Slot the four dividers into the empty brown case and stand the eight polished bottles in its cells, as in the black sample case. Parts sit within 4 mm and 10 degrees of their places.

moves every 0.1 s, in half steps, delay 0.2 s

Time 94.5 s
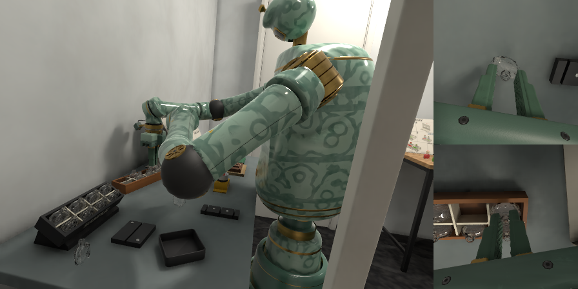C512 R444574475500600500526500596011e502519518 L478575418500600500595500467024e491533347

hold
hold
R502502500500500500510 L500500500500500500476
R502502500500500500508
hold
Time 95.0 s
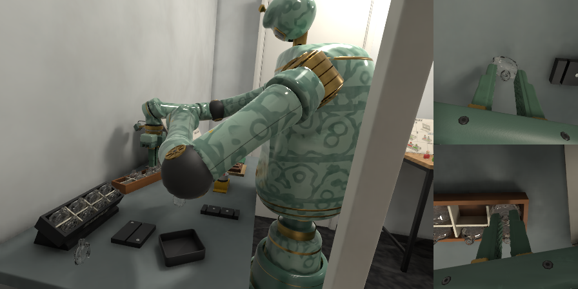C512 R444574475500600500526500596011e502519518 L478575418500600500595500467024e491533347

R500498500
R500486500 L500486500
R502468500 L500464500
R510458493 L492444504500496500500
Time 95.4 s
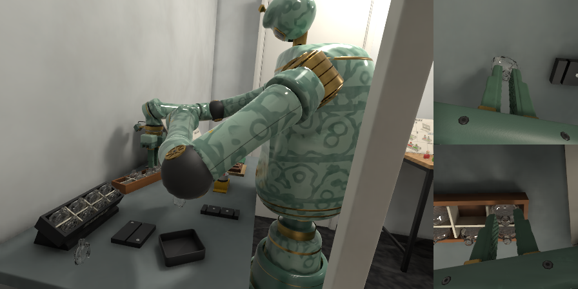C512 R444575475500600500526500596020e502519518 L478575418500600500595500467011e491533347

R523460479500496500500e500490506 L477436511500486500500e465454514
R543470472500486500500 L459440520500470500500e463454526
R565476473500470498500 L440448529500452500500e460452534
R583482484500456498511 L432460535500438500500e464456540
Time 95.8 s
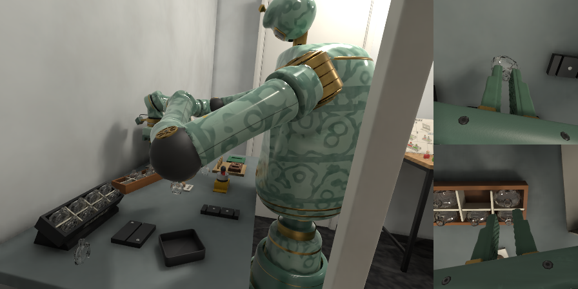C512 R448566471499600500522501598019e502516520 L473562420500600500598500478011e484524350

R590484497500446498500 L428470534500428500500e470462543
R592490507500438498500 L430478534500424500500e476468543
R587496514500436498500 L432486533500424502500
R585500522500434498500 L430490532500424502500
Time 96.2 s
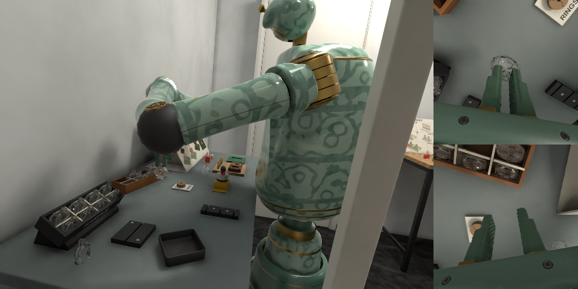C512 R463563470499600500491500600030e504517527 L461556426501600500598499520011e479517356

R581502530500434496500 L430496534500424502500
R578504538500436496500e543518550 L430500534500424502500
R578506548500438498500e553522553 L428504536500426502500
R571510556500444498500e559520555 L426508534500432504500
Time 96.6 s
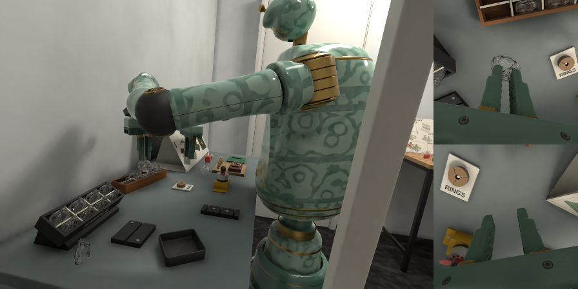C512 R480563475499600499447500585030e511519537 L446554433501600500573499569011e474511366

R559514563500454498500e565516555 L428514534500440504500
R539518560502470498500e562516547 L438522529500456504500
R520522547502484500500 L457532520502474502500
R507518528 L477530511502488502500
